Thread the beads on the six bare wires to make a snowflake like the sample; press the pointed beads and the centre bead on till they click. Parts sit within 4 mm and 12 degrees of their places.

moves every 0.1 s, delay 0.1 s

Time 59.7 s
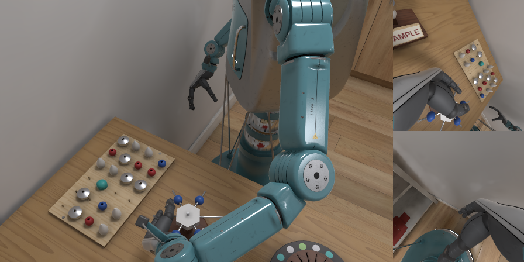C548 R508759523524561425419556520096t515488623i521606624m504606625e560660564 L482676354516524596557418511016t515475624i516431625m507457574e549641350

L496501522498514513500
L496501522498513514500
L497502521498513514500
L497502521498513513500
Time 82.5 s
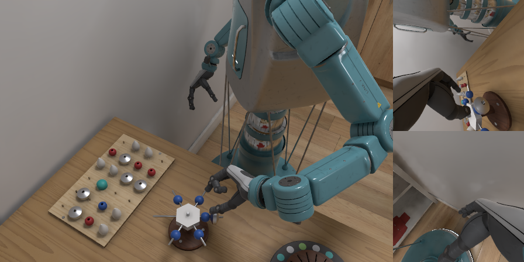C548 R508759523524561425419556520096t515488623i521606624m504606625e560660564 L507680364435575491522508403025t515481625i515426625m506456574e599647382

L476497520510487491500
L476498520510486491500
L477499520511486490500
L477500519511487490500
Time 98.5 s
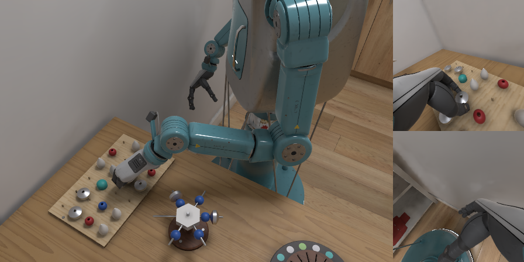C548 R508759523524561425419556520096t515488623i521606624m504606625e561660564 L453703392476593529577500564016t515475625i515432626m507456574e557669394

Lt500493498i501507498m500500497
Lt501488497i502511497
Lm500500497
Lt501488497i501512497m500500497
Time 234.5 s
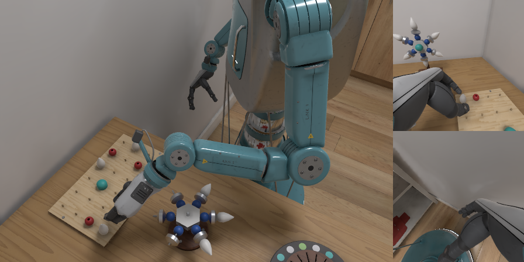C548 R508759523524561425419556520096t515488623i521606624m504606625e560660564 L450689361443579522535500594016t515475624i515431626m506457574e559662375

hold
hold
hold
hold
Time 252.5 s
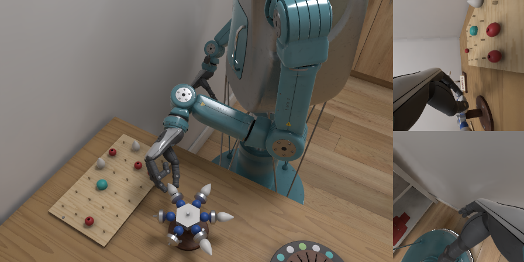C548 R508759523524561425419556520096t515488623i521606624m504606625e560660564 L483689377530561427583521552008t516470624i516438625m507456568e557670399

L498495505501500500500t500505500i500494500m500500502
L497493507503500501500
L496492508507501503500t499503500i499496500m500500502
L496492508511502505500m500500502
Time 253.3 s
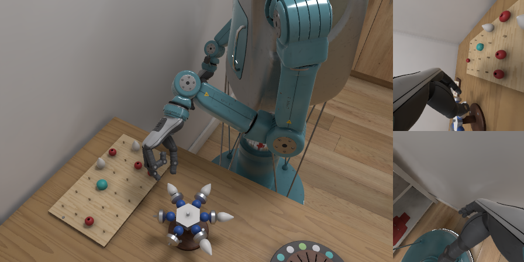C548 R508759523524561425419556520096t515488623i521606624m504606625e560660564 L480685384520581445583516553017t515475624i515431625m507456571e557670402

L495497511518504508500e505499495
L495498511518503508500m500500502e502498484
L495498510518503507500e502496476
L496498510518503507500e505496482
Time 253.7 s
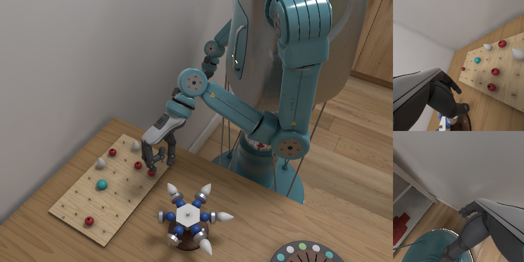C548 R508759523524561425419556520096t515488623i521606624m504606625e560660564 L478684390507594467584512553017t515475624i515431625m506456573e559670400

L496499510518503508500e509498493
L495500511518503508500e512499499
L495500511518503508500
L495501511517503508500
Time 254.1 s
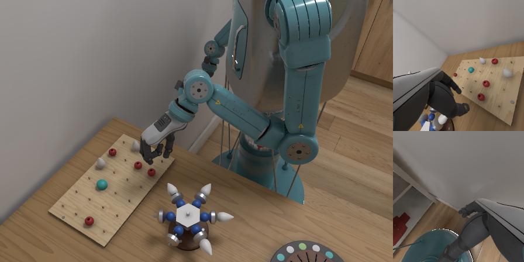C548 R508759523524561425419556520096t515488623i521606624m504606625e560660564 L475684396494600497586506551017t515475624i515431625m507456574e563669395

L495502510517503508500
L495502510518504508500
L496503510518504508500
L496503510518503508500
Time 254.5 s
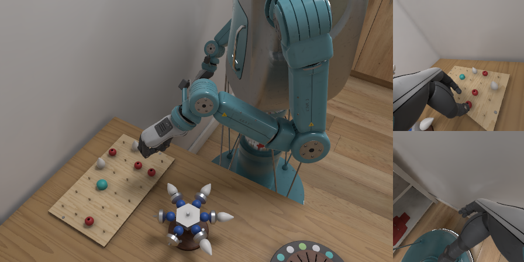C548 R508759523524561425419556520096t515488623i521606624m504606625e560660564 L473685402484596524588503547017t515475624i515431625m507456574e569667395

L495504511518503508500
L495504511518503508500
L495505511518503507500
L495506510518504507500
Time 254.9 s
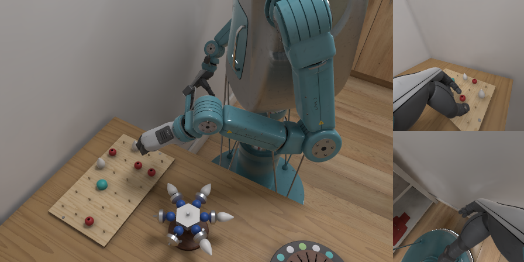C548 R508759523524561425419556520096t515488623i521606624m504606625e560660564 L470686407476584549590500544017t515475624i515431625m507456574e574666395

L495507510517504508500
L495508510517503508500
L496509510518503508500
L496510509518503508500
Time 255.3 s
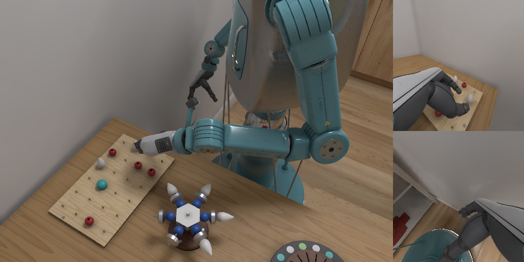C548 R508759523524561425419556520096t515488623i521606624m504606625e560660564 L468688412471568567592500540017t515475624i515431625m507456574e577665392

L497510505515502506500
L498509502511502505500
L499505501506501503500
L500502500
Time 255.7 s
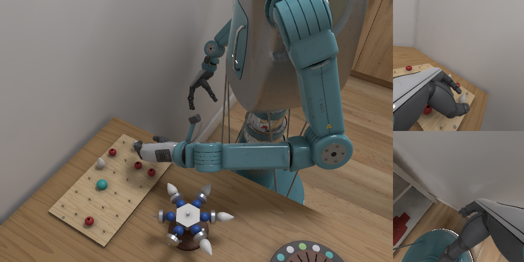C548 R508759523524561425419556520096t515488623i521606624m504606625e560660564 L467692414468550580593500537017t515475624i515431625m507456574e577663387

L500500501501500500500
hold
hold
hold
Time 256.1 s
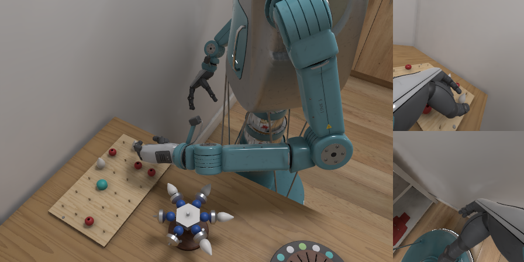C548 R508759523524561425419556520096t515488623i521606624m504606625e560660564 L467692414468550581593500537017t515475624i515431625m507456574e577663387

L492501501
L483503502
L479508504
L481513506
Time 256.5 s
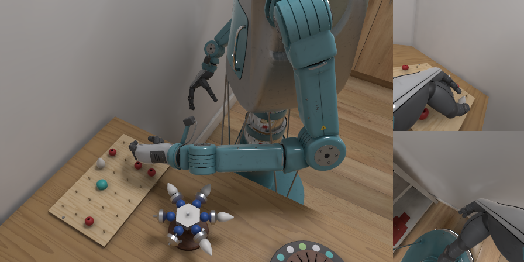C548 R508759523524561425419556520096t515488623i521606624m504606625e560660564 L462693415468549581593500537017t515475624i515431625m507456574e573664387

L486516506
L492518506
L496517505
L498513504
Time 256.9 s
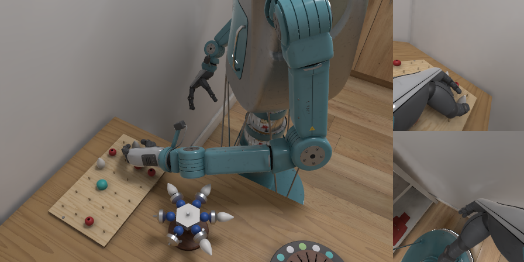C548 R508759523524561425419556520096t515488623i521606624m504606625e560660564 L457701418468550581593500537017t515475624i515431625m507456574e566667389

L499507503
L500502501
L500500500
hold
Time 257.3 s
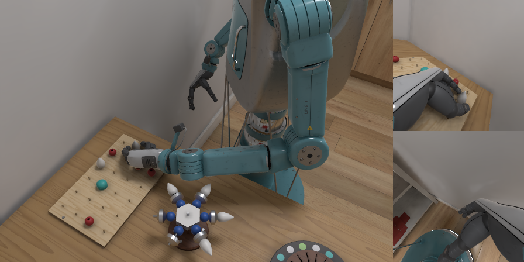C548 R508759523524561425419556520096t515488623i521606624m504606625e560660564 L457703419468550581593500537017t515475624i515431625m507456574e566667390

Lt500498500i500501500
L500500500t500495500i500504500
hold
Lt500496500i500504500
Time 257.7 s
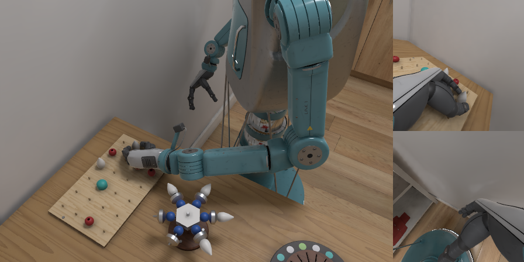C548 R508759523524561425419556520096t515488623i521606624m504606625e560660564 L457703419468550581593500537013t515472624i515433625m507456574e566667390

Lt500496500i500504500
Lt500496500i500504500
Lt500499500i500501500
Lt500496498i501505498m500500498
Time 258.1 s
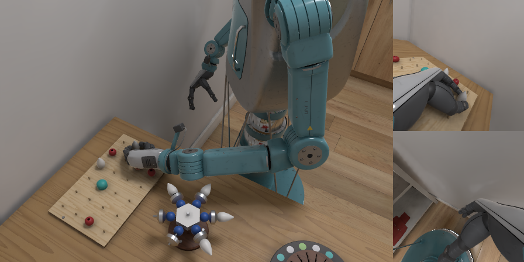C548 R508759523524561425419556520096t515488623i521606624m504606625e560660564 L457703419468550581593500537009t515470625i515435626m507456574e566667390

Lt500493498i501507498m500500497
L500499500t500491498i501508498
L500497500m500500497
L500495500t501492498i501508498m500500497
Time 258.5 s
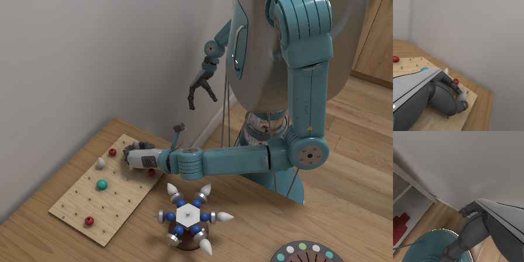C548 R508759523524561425419556520096t515488623i521606624m504606625e560660564 L457702419468550581593500537008t515469624i515436625m507456571e566667390

L500493500m500500497
L500489499500499499500m500500497
L501485498501499498500m500500497
L502482493504497494500m500500497
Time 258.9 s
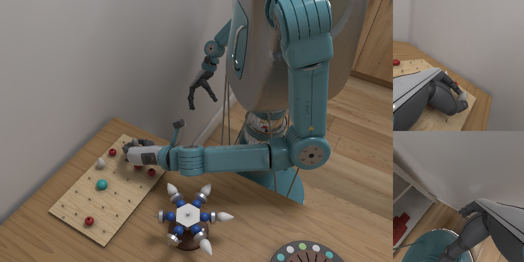C548 R508759523524561425419556520096t515488623i521606624m504606625e560660564 L457697418468550581593498538008t515469624i515436625m507456567e567667390

L504480485506495490500
L507480476507493487500m500500497
L508482470508492486500t501491498i501509498
L509483468509491485500t501490497i501510497m500499498
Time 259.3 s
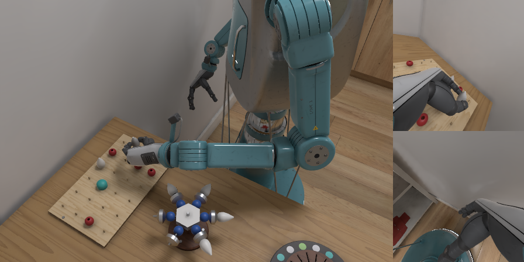C548 R508759523524561425419556520096t515488623i521606624m504606625e560660564 L459690411469548582588481544008t515469624i515436625m507456565e568666389

L510484467509491485500
L510486466509492485500
L510487466509492485500
L510488465508492485500e496493482
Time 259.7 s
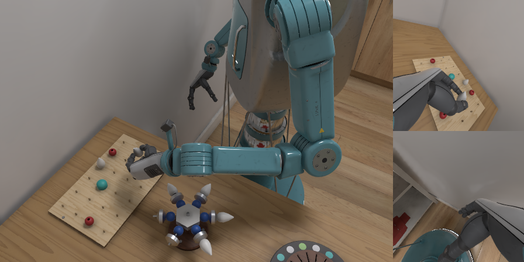C548 R508759523524561425419556520096t515488623i521606624m504606625e560660564 L464683394468543584572454551008t515468624i515437625m507455563e568663380

L510489465508492485500
L510490465509491485500
L510491464509491485500
L510493464508492485500
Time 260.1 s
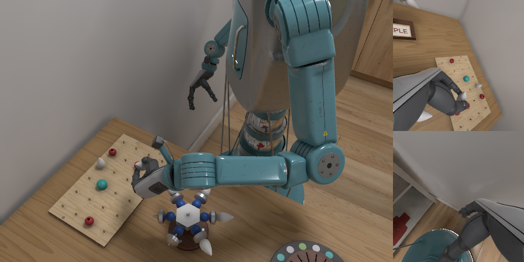C548 R508759523524561425419556520096t515488623i521606624m504606625e560660564 L467679381466540585555435552008t515468624i515437625m507455563e567660374

L510495464508492485500
L511496464509492485500
L511497464509492484500
L511499464508492484500
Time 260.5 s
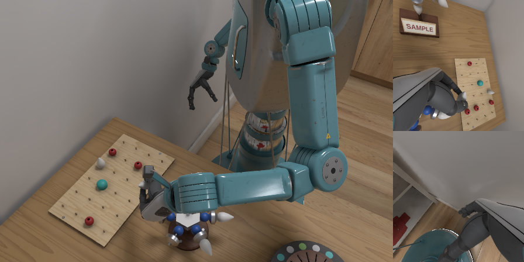C548 R508759523524561425419556520096t515488623i521606624m504606625e560660564 L472676364465537586529417547008t515468624i515437625m507455563e563653362

L511500463508491485500
L512502464508491485500
L512504464508492485500
L512508465509492485500
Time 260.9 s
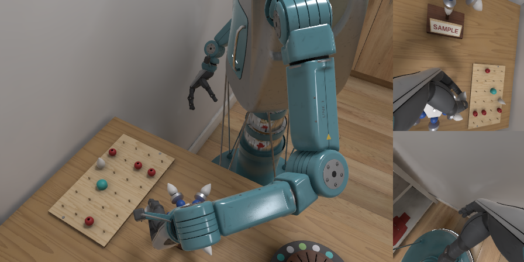C548 R508759523524561425419556520096t515488623i521606624m504606625e560660564 L477677348462534586504408539008t515468624i515437625m507455563e559646354

L511512467509491485500
L510518470508491485500
L510522474507492485500
L508523482506493487500
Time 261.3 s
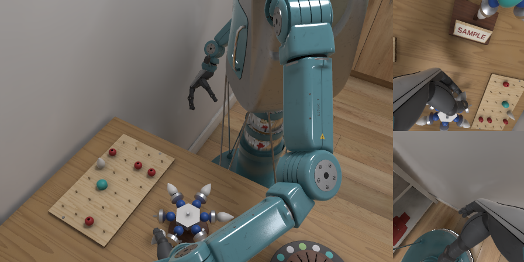C548 R508759523524561425419556520096t515488623i521606624m504606625e560660564 L481684335458532585479406525008t515468624i515437625m507455563e550640349

L506522491505494490500
L503514497503497494500
L501505499
hold
